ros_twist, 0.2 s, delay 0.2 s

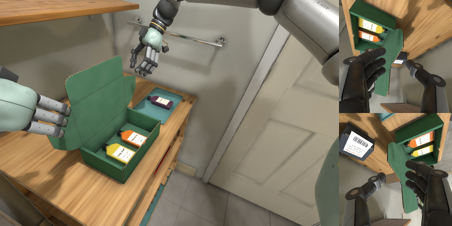R 675 -313 248, 18 52 -84, -94 33 0, 39, tips 0 -29 145, 23 28 147, 0 28 147, -23 28 147. L 652 51 256, 24 -51 -83, 91 42 0, 40, tips 0 30 145, 23 -27 147, 0 -27 147, -23 -27 147. Base. Camera 327 171 522, 28 -72 -63, -88 -45 13

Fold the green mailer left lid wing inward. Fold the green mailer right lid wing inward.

right_twist: {linear: {x: 0.014, y: 0.046, z: -0.078}, angular: {x: 0.02, y: 0.00, z: 0.00}}
right_gripper: {position: 0.027}
right_thumb: {thumb_x: 0.000, thumb_y: 0.006, thumb_z: -0.003}
right_index: {index_x: 0.000, index_y: 0.000, index_z: 0.000}
right_middle: {middle_x: 0.000, middle_y: -0.008, middle_z: 0.000}
right_ring: {ring_x: 0.000, ring_y: -0.008, ring_z: 0.000}
left_twist: {linear: {x: 0.021, y: -0.052, z: -0.081}, angular: {x: 0.00, y: 0.00, z: 0.00}}
left_gripper: {position: 0.026}
left_thumb: {thumb_x: 0.000, thumb_y: -0.016, thumb_z: -0.003}
left_index: {index_x: 0.000, index_y: 0.008, index_z: 0.000}
left_middle: {middle_x: 0.000, middle_y: 0.008, middle_z: 0.000}
left_ring: {ring_x: 0.000, ring_y: 0.008, ring_z: 0.000}
cmd_vel: {linear: {x: 0.000, y: 0.000}, angular: {z: 0.00}}
